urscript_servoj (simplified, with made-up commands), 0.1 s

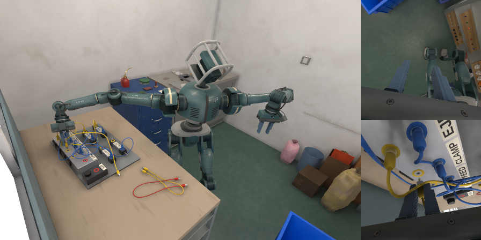R joints 76 106 -100 30 -33 84 85, 150 -800 94, 56 13 -82, -23 97 0, 12. L joints 127 61 -99 114 118 -104 45, 363 262 257, -2 -2 -100, -17 -99 3, 40. Torso joints 371. Base. Camera 1095 -415 817, -82 23 -52, 21 97 8
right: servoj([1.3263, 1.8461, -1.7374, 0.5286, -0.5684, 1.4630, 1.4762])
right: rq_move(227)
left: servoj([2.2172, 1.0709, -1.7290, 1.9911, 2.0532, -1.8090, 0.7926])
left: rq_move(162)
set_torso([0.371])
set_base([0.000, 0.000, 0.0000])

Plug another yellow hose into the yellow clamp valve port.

right: servoj([1.3468, 1.8350, -1.7765, 0.5115, -0.5543, 1.4576, 1.4612])
right: rq_move(254)
left: servoj([2.2171, 1.0700, -1.7291, 1.9908, 2.0534, -1.8091, 0.7930])
set_base([0.000, 0.000, -0.0002])
